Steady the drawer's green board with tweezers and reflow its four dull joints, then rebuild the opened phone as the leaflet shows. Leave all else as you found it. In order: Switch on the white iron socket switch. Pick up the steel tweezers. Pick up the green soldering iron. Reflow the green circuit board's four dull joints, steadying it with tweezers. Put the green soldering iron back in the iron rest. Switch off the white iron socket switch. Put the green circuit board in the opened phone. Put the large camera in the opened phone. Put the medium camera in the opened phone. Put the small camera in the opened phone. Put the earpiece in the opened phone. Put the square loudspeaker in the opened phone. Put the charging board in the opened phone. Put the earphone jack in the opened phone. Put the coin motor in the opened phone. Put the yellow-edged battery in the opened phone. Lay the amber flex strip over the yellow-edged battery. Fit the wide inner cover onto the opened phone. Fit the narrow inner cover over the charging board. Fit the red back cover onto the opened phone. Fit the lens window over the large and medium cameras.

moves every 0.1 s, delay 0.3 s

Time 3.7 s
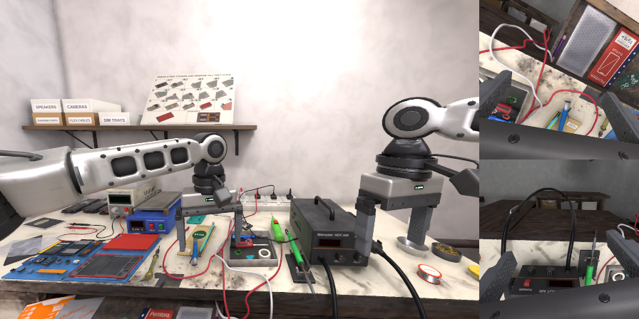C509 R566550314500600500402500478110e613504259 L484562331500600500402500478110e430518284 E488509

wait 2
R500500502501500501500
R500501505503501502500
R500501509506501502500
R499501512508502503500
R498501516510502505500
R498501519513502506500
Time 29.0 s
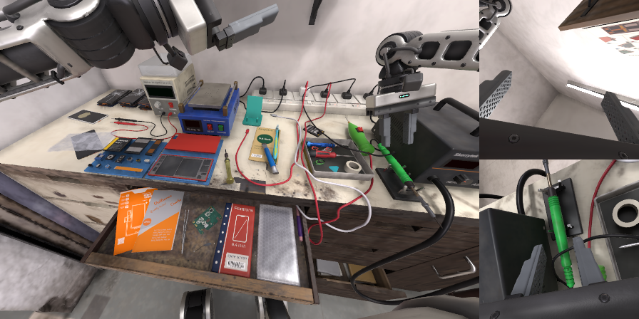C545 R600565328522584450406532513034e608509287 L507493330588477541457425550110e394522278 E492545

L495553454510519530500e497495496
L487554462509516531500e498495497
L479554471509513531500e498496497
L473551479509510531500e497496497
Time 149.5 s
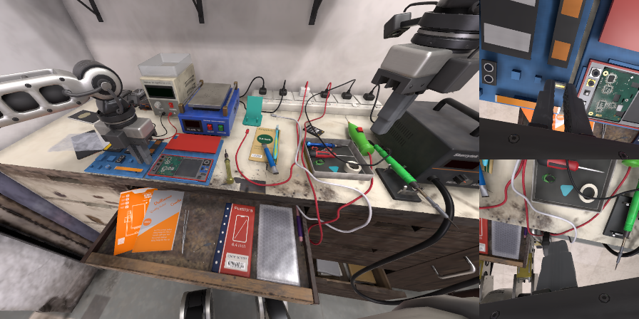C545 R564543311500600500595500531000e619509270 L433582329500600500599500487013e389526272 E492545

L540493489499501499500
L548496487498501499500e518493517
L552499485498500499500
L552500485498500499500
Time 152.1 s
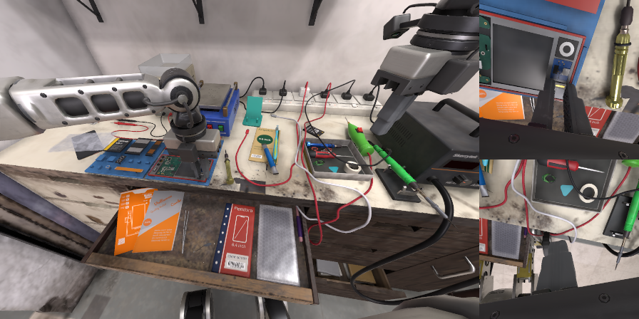C545 R564544311500600500595500531000e619509270 L476583318503600496599496486013e409525289 E492545

L501501499501500501500
hold
hold
hold
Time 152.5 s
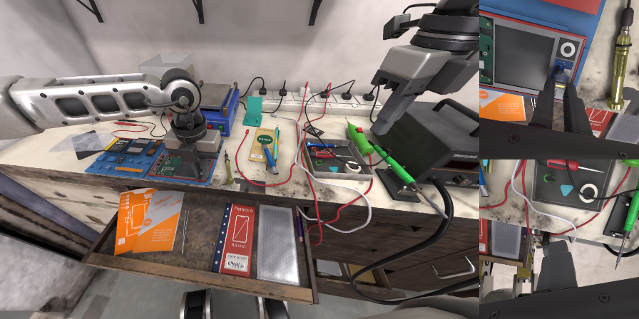C545 R564544311500600500595500531000e619509270 L476583318502600498599498486013e409525289 E492545

hold
hold
L500500500500500500504
hold
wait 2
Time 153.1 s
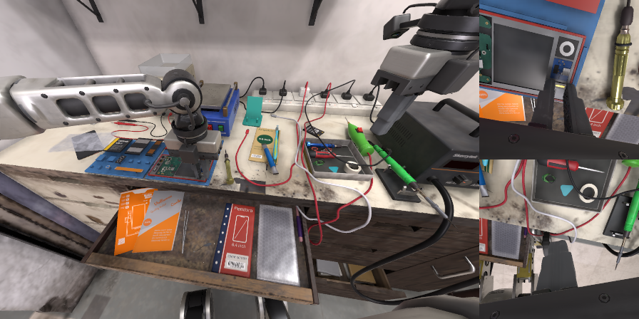C545 R564544311500600500595500531000e619509270 L476583318501600498599499486013e409525289 E492545

L500498500
L500493500
L493488500
L482485501
R500500500 L467487502499500500500
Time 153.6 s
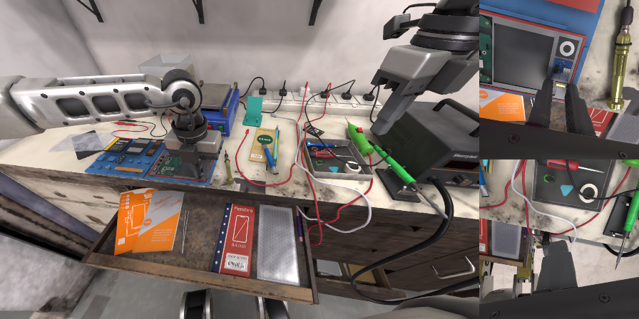C545 R564544311500600500595500531000e619509270 L476583318501600498599499486017e409524289 E492545

L453491502498500501500
L444495502498500501500
L441497502498500501500
L440498502497500501500
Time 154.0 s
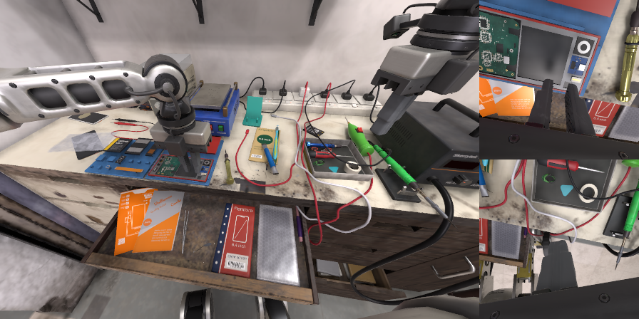C545 R564544311500600500595500531000e619509270 L468577318501600498599499486017e404522285 E492545

L441499502497500501500e475501472
L441500502e478500472
L441500503498500501500e482500475
L445501502497500501500
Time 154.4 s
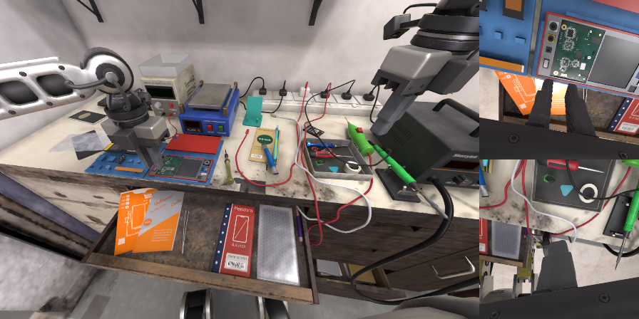C545 R564544311500600500595500531000e620509270 L443576319500600494599499486017e390523273 E492545

L452502502
L464504501499500501500
L480504501
L493503501
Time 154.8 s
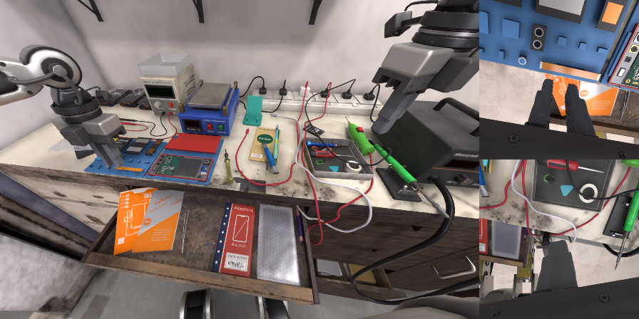C545 R564543311500600500595500531000e619509270 L418575320499600491599499486017e382523263 E492545

hold
hold
hold
hold
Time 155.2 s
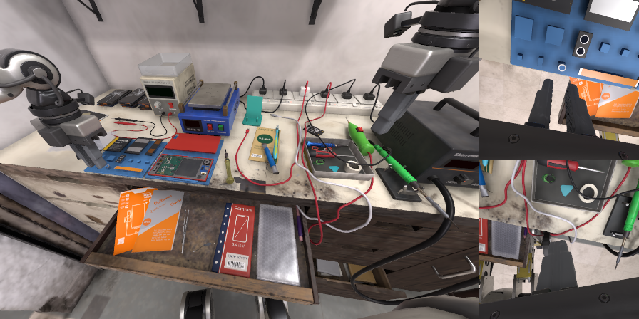C545 R564543311500600500595500531000e619509270 L408577320499599490599500486017e380524260 E492545

hold
L501506506
L501512512
L501512510
L501508504
L500505500
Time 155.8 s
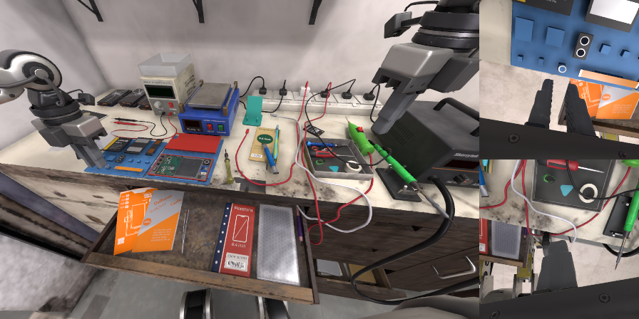C545 R564543311500600500595500531000e619509270 L408577321499599490599500486017e380524260 E492545

L500503500
L500502500
hold
hold
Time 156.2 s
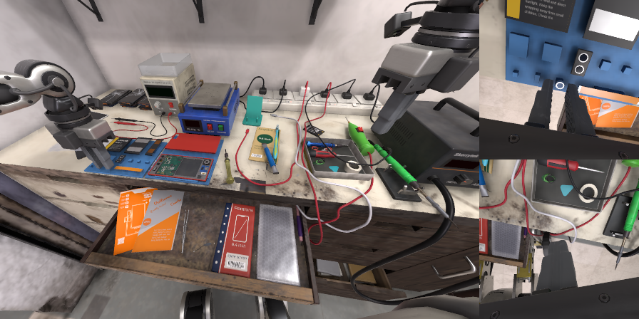C545 R564543311500600500595500531000e619509270 L408581324498599490599500486017e381526263 E492545

L500500500500500500492
hold
hold
hold
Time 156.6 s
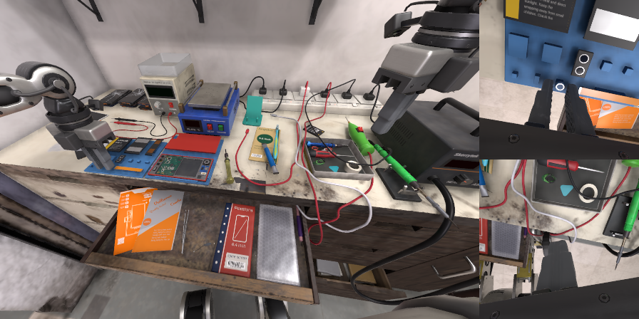C545 R564543311500600500595500531000e619509270 L408582324498599490599500486017e381526263 E492545

L502497500
L505494499
L515492498
L527492496499500500500
L540494494499500499500
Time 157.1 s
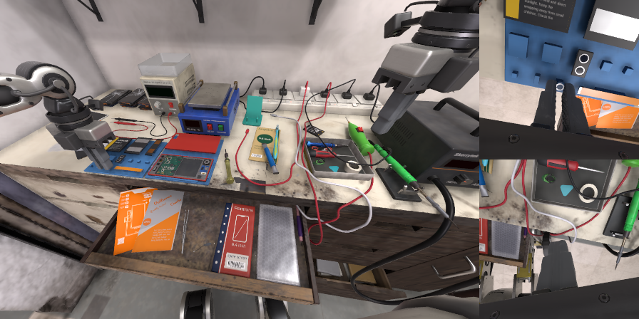C545 R564543311500600500595500531000e619509270 L408582324498599490599500486010e381526263 E492545

L549497493499500499500
L553498493
L553498493499500499500e518493521
L552499493e520495522
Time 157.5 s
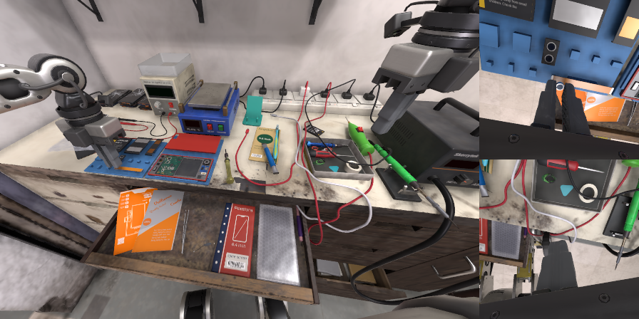C545 R564543311500600500595500531000e619509270 L419578322499599489599500486010e383525266 E492545

L552500493499500499500e523497523
L553502492
L552502493499500499500
L549503494
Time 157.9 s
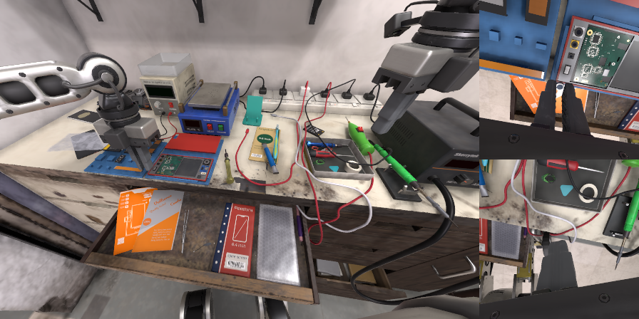C545 R564543311500600500595500531000e619509270 L442578319500599488599499486010e391523275 E492545

L543504494499500499500
L530505495
L517506498
L507506500
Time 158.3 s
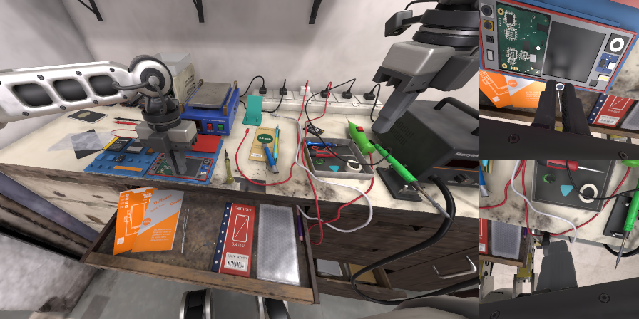C545 R564543311500600500595500531000e619509270 L465578316501599487599497486010e403522285 E492545

L502504500
hold
hold
hold
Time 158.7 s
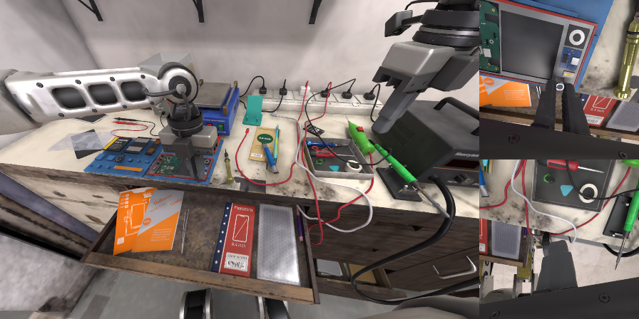C545 R564543311500600500595500531000e619509270 L474581315501599486599497486010e409523289 E492545

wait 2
L500501500
L500503500
L500504500
hold
L499501501
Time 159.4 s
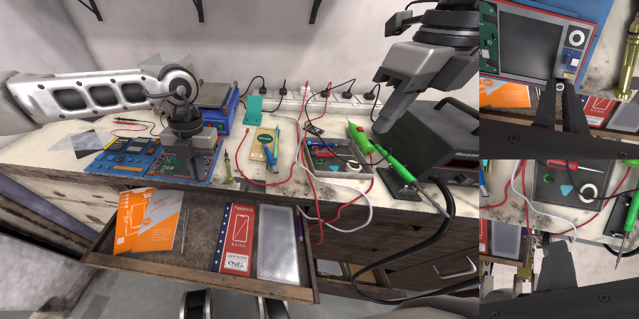C545 R564543311500600500595500531000e619509270 L474581315501599486599497486010e409524289 E492545

L499501502
L498501502
L498501502
L499501501501500501500
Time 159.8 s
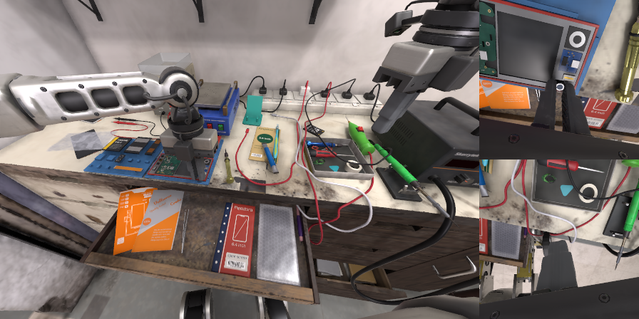C545 R564543311500600500595500531000e619509270 L474582315501599486599497486010e409524289 E492545

hold
L500501500502500501500
hold
L500501499501500501500
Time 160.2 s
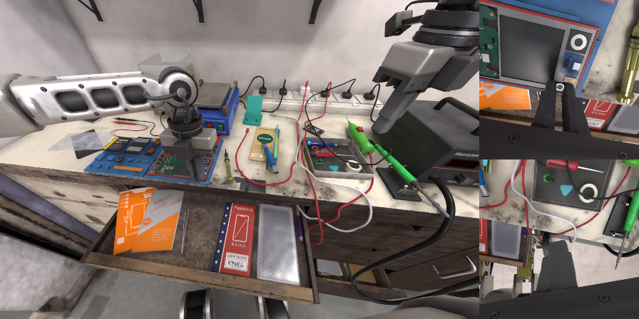C545 R564543311500600500595500531000e619509270 L473582316501599486599497486009e409524289 E492545

hold
hold
L500500500
hold
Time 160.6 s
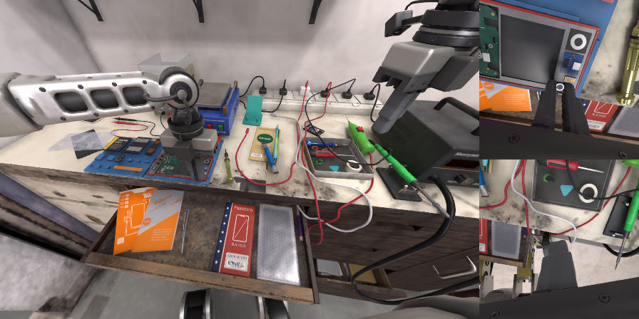C545 R564543311500600500595500531000e619509270 L473582315500599489599498486009e409524289 E492545

hold
L500500500500500500505
hold
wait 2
L500498500
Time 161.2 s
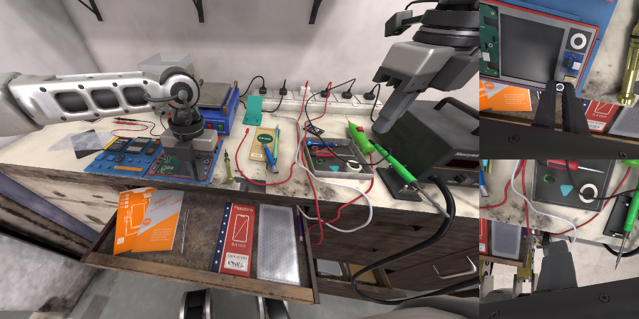C545 R564543311500600500595500531000e619509270 L473582315499599489599499486015e409524289 E492545

L500493500
L494488503500504499500
L484485508500510499500
L470487515501517498540
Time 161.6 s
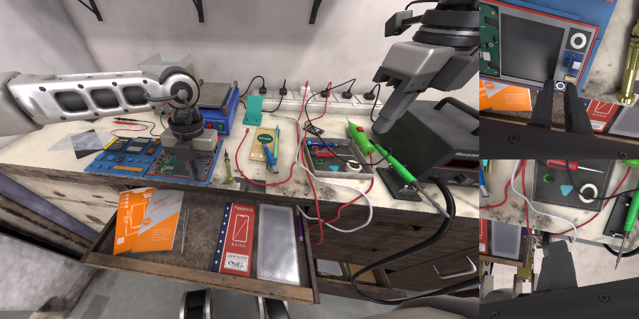C545 R564543311500600500595500531000e619509270 L473582315499599488599499486014e409524289 E492545

L457492520502526497540
L449496524502531497540
L446497525502533497519
L446498525502533497500
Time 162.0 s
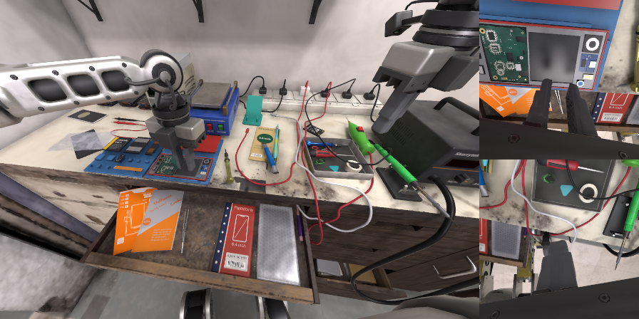C545 R564543311500600500595500531000e619509270 L464576320500599490594497467035e405522286 E492545

L446498525503534498500
L446499526503534498500e488499489
L446500526502534498500
L446501526503534499500
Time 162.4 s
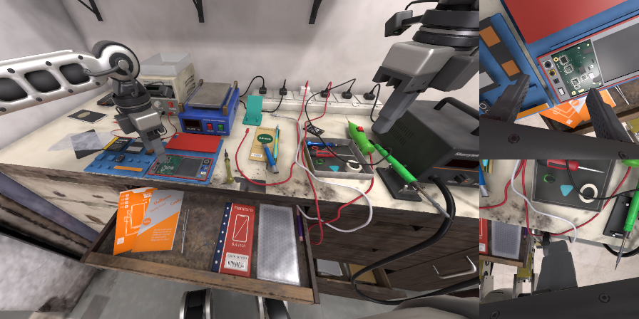C545 R564543311500600500595500531000e619509270 L441575331500600493568495427070e396524279 E492545

L446501525503533499500
L450501524503531500500
L456502521502528500500
L468503516502521500500
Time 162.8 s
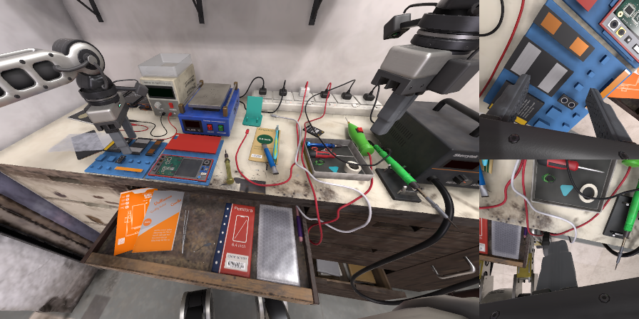C545 R564544311500600500595500531000e619509270 L417576342500600497524497403070e392525276 E492545

L483503509501512500500
L495502504501505500500
hold
L500501500
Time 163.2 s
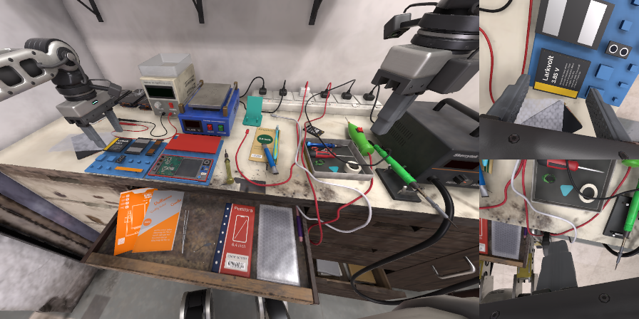C545 R564543311500600500595500531000e619509270 L400577349500600500489500401070e393526277 E492545

hold
hold
hold
L506506498
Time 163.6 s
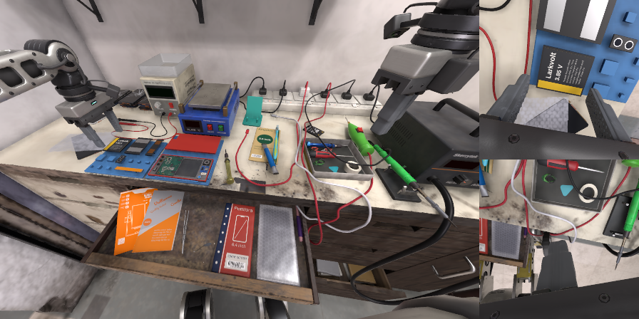C545 R564543311500600500595500531000e619509270 L399577350500600500487500401070e394526278 E492545

L511511496
L509512497
L504508499
L501505500
L500503500
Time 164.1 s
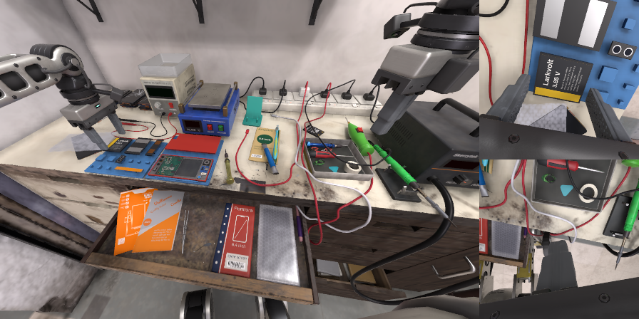C545 R564543311500600500595500531000e619509270 L402580349500600500487500401070e393527277 E492545

hold
hold
L500500500500499500492
hold
